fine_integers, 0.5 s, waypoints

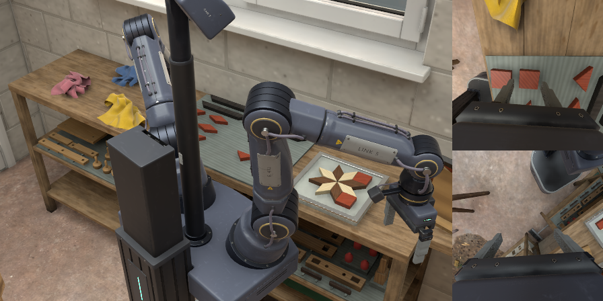R 180 -471 302, -1 0 -100, 44 90 0, 110. L 329 568 63, 0 0 -100, 99 12 0, 57. Base. Camera -657 -836 1174, 53 60 -60, 73 -68 -3
17961,-47100,30180,-7097,-30538,6,11000,32949,56761,6279,20772,23531,-59,5654,0,0,0

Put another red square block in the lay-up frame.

17977,-47184,30141,-7096,-30532,-17,11000,33275,56406,4846,20755,23542,-89,6154,8,-75,-7
